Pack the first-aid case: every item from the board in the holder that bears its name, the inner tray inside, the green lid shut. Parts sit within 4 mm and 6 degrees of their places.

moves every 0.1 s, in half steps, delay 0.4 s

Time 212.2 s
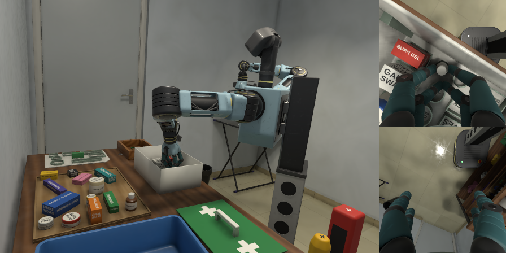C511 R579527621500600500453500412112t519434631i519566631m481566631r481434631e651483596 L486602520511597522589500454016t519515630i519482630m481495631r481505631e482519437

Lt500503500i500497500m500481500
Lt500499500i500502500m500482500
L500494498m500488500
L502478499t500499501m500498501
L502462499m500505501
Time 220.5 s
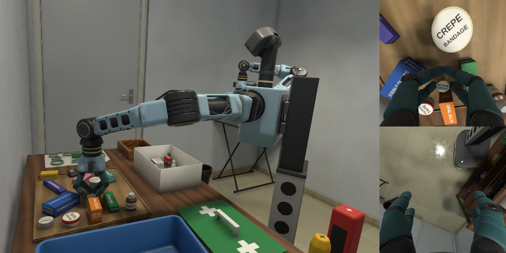C511 R579527621500600500453500412112t519434631i519566631m481566631r481434631e651482596 L425598435500600500595500531000t519507627i519496625m481481630r481520631e495520414

Lt500499500i500501500m500512496r500488496
Lt500490496i500513494m500521492r500479492
Lt500488495i500517492m500524490r500476490
L502494500t500491496i500513494
L502474500t500498499i500504498m500519492r500481492
L507448506500496500500t500505502i500494503m500509497r500490497
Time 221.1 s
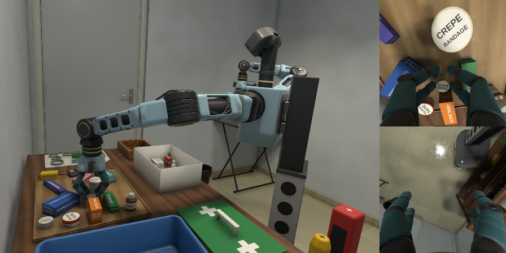C511 R579527621500600500453500412112t519434631i519566631m481566631r481434631e651482596 L425598435500600500595500531012t519515630i519487629m481480631r481520631e495520414

L525424526500484500500t500508503i500488504m500503499r500497499
L545410552500470500500i500489504
L568410579500454500500t500499500i500501500m500513496r500488496
L586418600500442500500t500490496i500513494m500521492r500479492
L597430611500432498500t500488495i500518492m500524490r500476490
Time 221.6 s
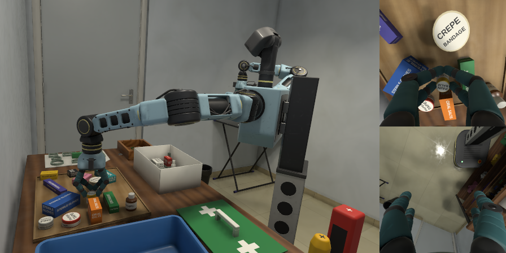C511 R578527621500600500453500412112t519434631i519566631m481566631r481434631e651482596 L425594435500600500595500531000t519509627i519495626m481481630r481520631e496519413

L602442618500426498500i500513494
L603454621500422498500t500498499i500504498m500519492r500480492e494484509
L607462623500420498500t500505502i500494503m500509497r500490497e484478517
L609468624501418496500t500509503i500488504m500503499r500497499
L611474624503418497500i500489504
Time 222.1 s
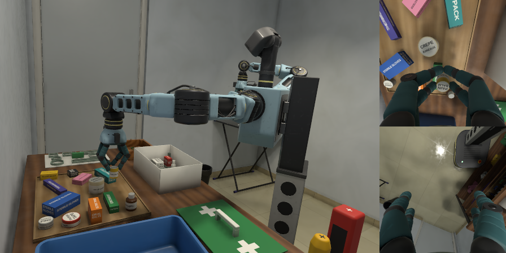C511 R579527621500600500453500412112t519434631i519566631m481566631r481434631e651482596 L439577452499600500579501561000t519508627i519495625m481481630r481520631e502517407

L609482624503420497500t500499500i500500499m500512496r500488496
L607488621502424499500t500490496i500513494m500521492r500479492
L603494614500434498500t500487495i500518492m500524490r500476490e451462577
L594498606500444498500t500491496
L580504590502454499500t500498499i500504498m500519492r500480492
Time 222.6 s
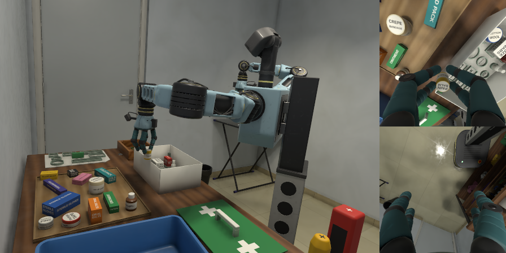C511 R579527621500600500453500412112t519434631i519566631m481566631r481434631e650482596 L461568479499600499531501595011t519515630i519488629m481480631r481521631e498513412

L567508573502464499500t500505502i500494503m500509497r500490497
L551512555503476497500t500509503i500488504m500503499r500497499
L538512540503484497500i500489504
L522508521t500499500i500501500m500512496r500488496
Lt500490496i500513494m500521492r500478492
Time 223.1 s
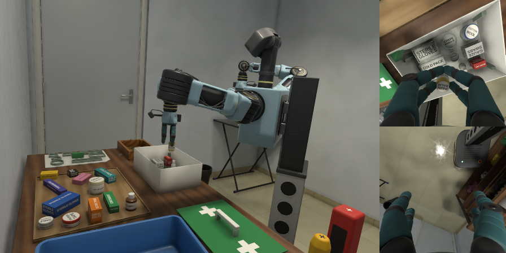C511 R579527621500600500453500412112t519434631i519566631m481566631r481434631e650483596 L482567503499600499484501599000t519508627i519496625m481481630r481520631e488505427

Lt500487495i500518492m500524490r500476490
L502500499t500491496i500513494
Lt500498499i500504498m500520492r500481492
Lt500505502i500494503m500510497r500491497
L500508498t500509503i500488504m500503499r500497499
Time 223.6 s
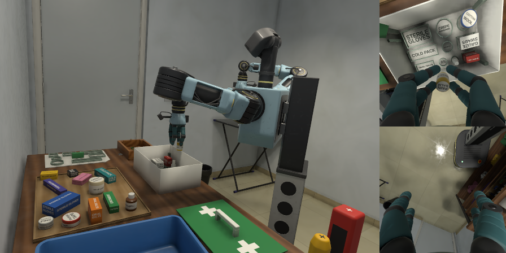C511 R579527621500600500453500412112t519434631i519566631m481566631r481434631e651483596 L489569511500600500472500596004t519511629i519491628m481481630r481520631e484504436

L500526500503500497500i500489504
L500548500503500495500t500499500i500500499m500512496r500488496
L500568500t500490496i500513494m500521492r500479492
L498580500503500497500t500487495i500518492m500524490r500476490e492526508
L500582498t500491496i500513494
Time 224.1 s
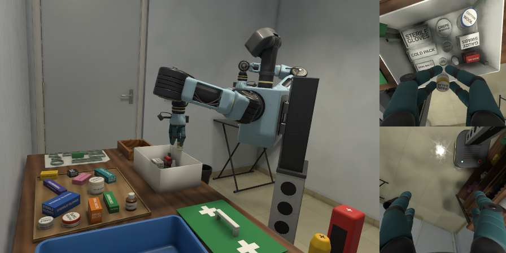C511 R579527621500600500453500412112t519434631i519566631m481566631r481434631e651483596 L489570511500600500472500596007t519513629i519490628m481480631r481521631e484504436

L502574499t500498499i500504498m500519492r500480492
L502564499t500505502i500494503m500509497r500490497
L500550498t500509503i500488504m500503499r500497499
L500538498i500489504
L502524499t500499500i500501500m500512496r500488496
